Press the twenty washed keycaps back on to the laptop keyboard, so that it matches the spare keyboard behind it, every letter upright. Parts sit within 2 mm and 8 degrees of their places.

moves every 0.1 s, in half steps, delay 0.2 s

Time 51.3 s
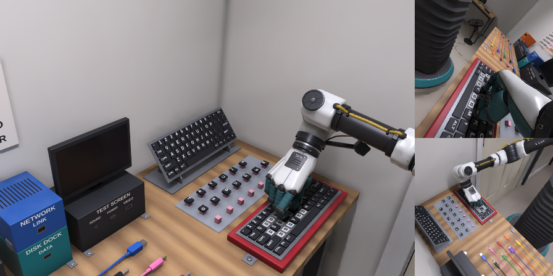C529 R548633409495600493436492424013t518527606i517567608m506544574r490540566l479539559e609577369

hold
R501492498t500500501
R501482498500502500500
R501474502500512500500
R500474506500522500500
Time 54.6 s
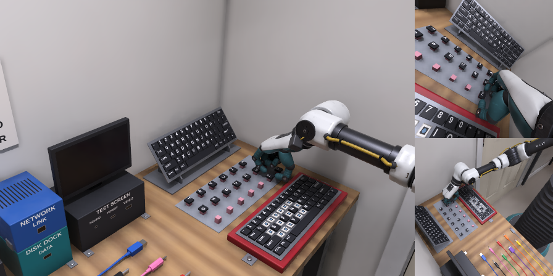C529 R546635447500600499424500565013t517527607i517567608m506544574r490540566l479539559e608581365

hold
hold
R499498498t500505500i501494500
hold
R498498499i501494500
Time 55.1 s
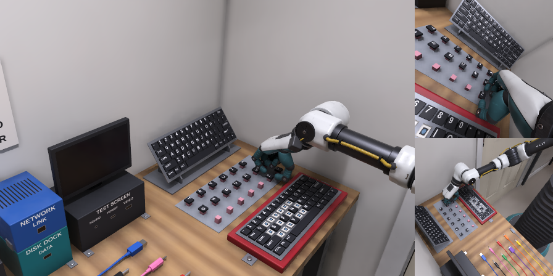C529 R545636447500600500424500565013t517527607i517566608m506544574r490540566l479539559e608581365

Ri500494500
R499498498t500501500i500494500
Rt500498499i500499499
Rt501501498i501498497m500500499r500501499l500500499
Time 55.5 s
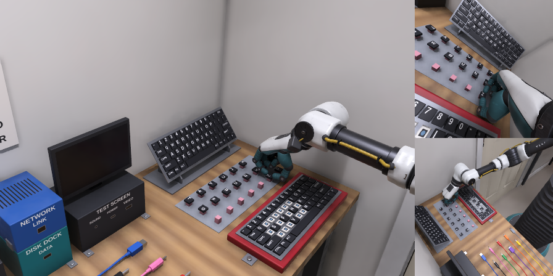C529 R545636447500600500424500565005t517532607i518559609m506544574r490540566l479539559e607581365

R501496498m500500497r500500497l500500497
R501490498t500503499i500497499
R501482498m500500497r500500497
R501476487m500500497r500500497l500500498
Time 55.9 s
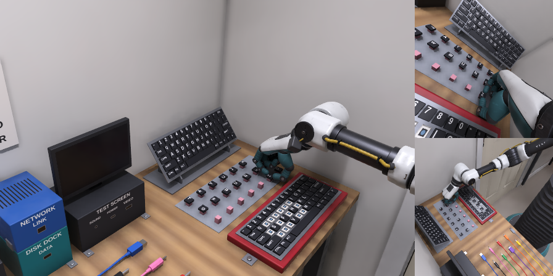C529 R545636447500600500424500565005t518531606i519559607m506544572r490540564l479539558e607581365

R499474473i501496498m500500497l500501498
R497476449m500500497r500501498
R495478427
R496480406
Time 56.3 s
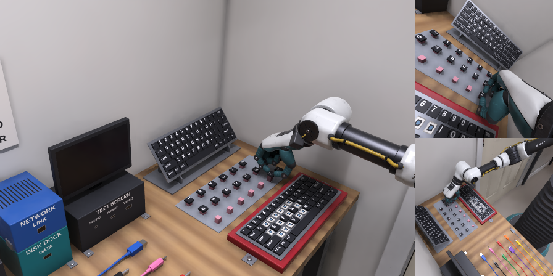C529 R545632444500600500424500565004t518532607i518559608m506544568r491540561l479540555e611581365

R493484390r499501499l500500499
R494490386
R496496383
R496502385
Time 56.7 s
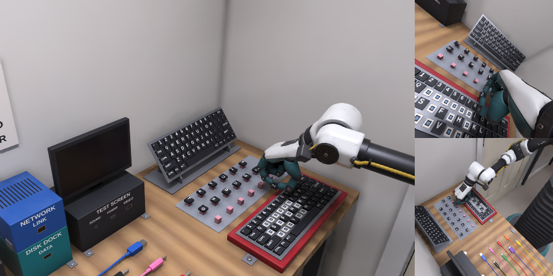C529 R544629425500600501424499565004t518532607i518559608m506544567r490541559l478540554e623581358

R497506389
R498508407
R497508428
R494508456
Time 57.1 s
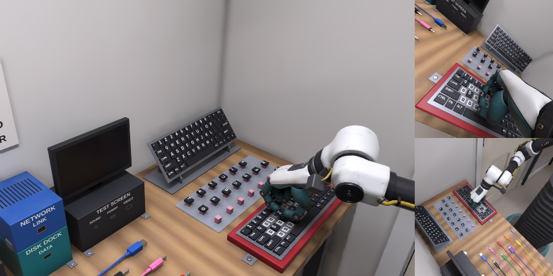C529 R544630403500600501424499565004t518532607i518559608m506544567r490541559l478540554e631586347

R493510475
R495508489
R497506495
R498502499
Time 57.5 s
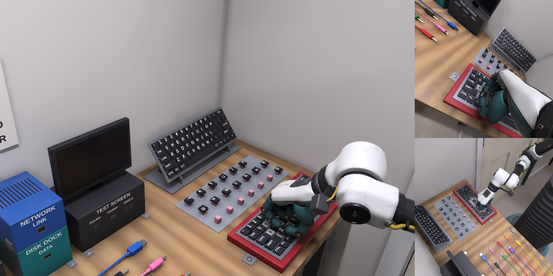C529 R543632394500600500424500565004t518532607i518559608m506544567r490541559l478540554e630591337

hold
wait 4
R498500501
hold
R498498499
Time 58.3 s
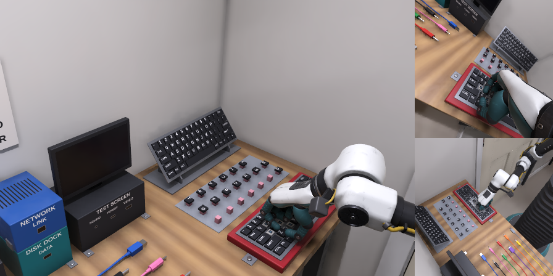C529 R543633394500600500424500565004t518532607i518559608m506544567r490541559l478540554e629592336

hold
hold
Ri500497499
R498498499t500501500i500499500
Rt500499500i500501500
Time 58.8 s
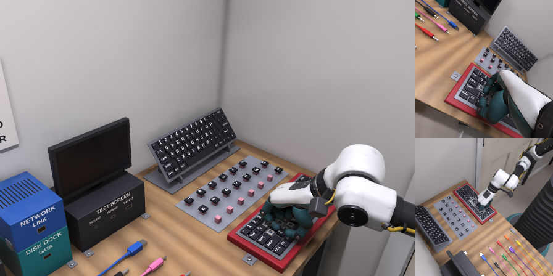C529 R543633394500600500424500565004t518532607i518559608m506544567r490541559l478540554e629592336

R498498499t500496500i500503500
Rt500494500i500506500
Rt500496500i499507500m500500503r500500502l500500502
Rm500500505l500500503
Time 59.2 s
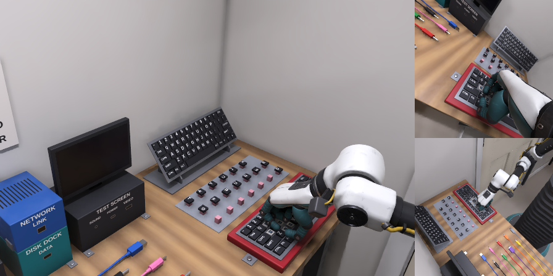C529 R543633394500600500424500565006t518531607i518560608m506544567r490541559l478540554e629592336

Rm500500506l500500503
R498496499r500500502
R496492499503500503500r500500502l500500502
R490486503506500507500m500500501r500500502
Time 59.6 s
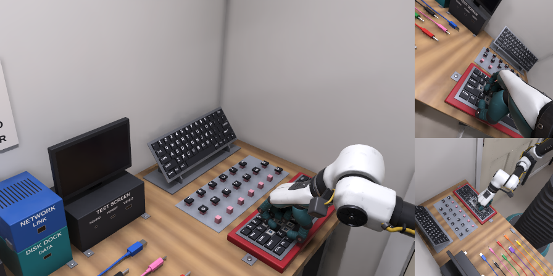C529 R543633394500600500424500565013t518527607i517567608m506543572r490541561l478540556e629592336

R480488510506500509500m500500501r500500502l501500501
R471494516506500509500r500500502
R476504513506500507500l501499501
R491510505r500499501
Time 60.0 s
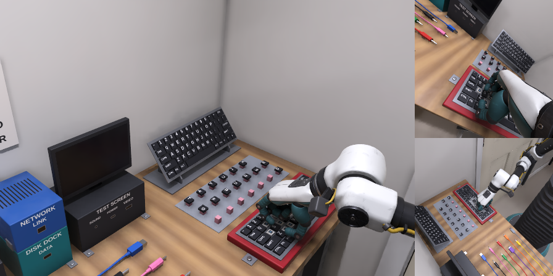C529 R541631395496600503424495565014t518527607i517567608m506543574r490541564l478540558e629592335

R499510498r500499501
R501508498
Ri500499499
hold
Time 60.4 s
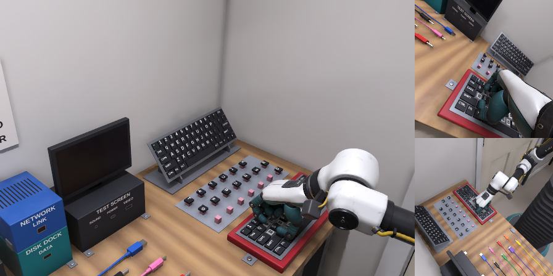C529 R538633397493600506424491564013t518527606i517567608m506543574r490541565l479539559e626594334

hold
R498492499t499499501
R500482500
R501474510
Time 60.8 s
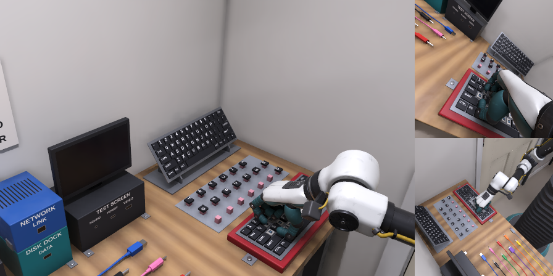C529 R538633397493600506424491564012t518528606i517567608m506543574r490540566l479539559e626594334

R504474522499500498500
R508478539497500497500
R514482558
R516490576498500499500
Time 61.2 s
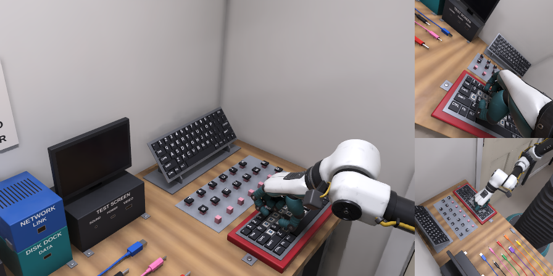C529 R539629400494600505424492564013t517527607i517566608m506543574r490540566l479539559e627592338

R519496586499500498500
R523498593499500496500
R523496595
R523496593499500498500
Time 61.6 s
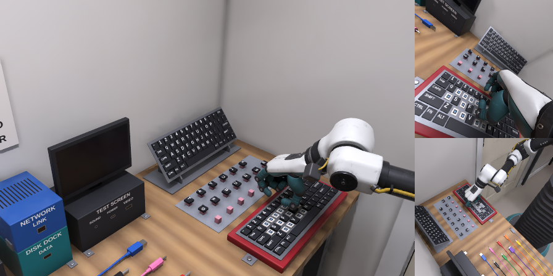C529 R543628416496600504424494564013t517527607i517566608m506543574r490540566l479539559e630583351

R520498592498500499500
R521502594497500497500
R521506594
R518510584
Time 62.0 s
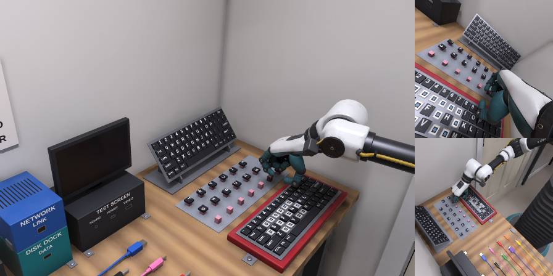C529 R548628436497600501423497564013t517527607i517566608m506543574r490540566l479539559e626577361

R516514568499500498500
R510518547499500496500
R506520529
R502518514
